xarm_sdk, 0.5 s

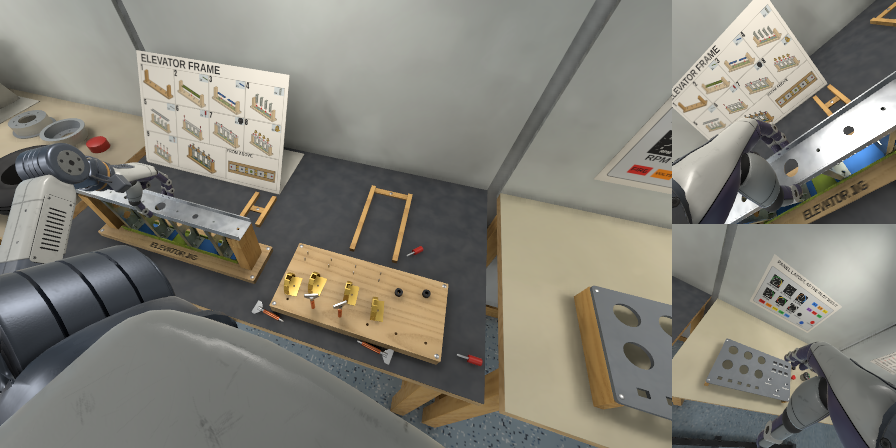R 392 -469 557, 0 0 -100, 100 0 0, 96, tips 15 -12 123, 21 106 124, 4 106 125, -13 107 122, -28 104 102. L 270 667 171, 0 0 -100, -96 -27 0, 50, tips 15 -14 124, 24 -79 125, 6 -79 125, -10 -42 56, -22 -42 51. Base. Camera 113 42 699, 51 34 -79, 56 -83 0
right.set_servo_cartesian([391.8, -469.2, 556.5, -180.0, 0.0, 89.9])
right.set_gripper_position(850)
right.move_thumb(15.0, -12.0, 123.1)
right.move_index(21.1, 105.6, 124.2)
right.move_middle(4.0, 106.3, 125.3)
right.move_ring(-12.5, 106.7, 121.6)
right.move_little(-28.1, 104.4, 102.2)
left.set_servo_cartesian([270.2, 666.8, 170.7, -179.8, 0.1, -74.3])
left.set_gripper_position(443)
left.move_thumb(15.0, -13.7, 124.4)
left.move_index(23.7, -78.7, 125.2)
left.move_middle(6.1, -78.9, 125.2)
left.move_ring(-10.0, -42.0, 56.3)
left.move_little(-22.0, -41.6, 50.8)
base.move(0.0, 0.0, 0.0)

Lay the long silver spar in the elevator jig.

right.set_servo_cartesian([391.6, -469.5, 556.5, -180.0, 0.0, 90.0])
left.set_servo_cartesian([270.1, 665.6, 168.7, -179.5, 0.2, -74.3])
left.set_gripper_position(311)
left.move_thumb(17.0, -43.7, 117.3)
left.move_index(22.5, -63.4, 122.5)
left.move_middle(5.6, -63.5, 121.3)
left.move_ring(-10.5, -41.5, 56.9)
left.move_little(-21.7, -41.6, 50.7)
base.move(0.0, 0.1, 0.0)
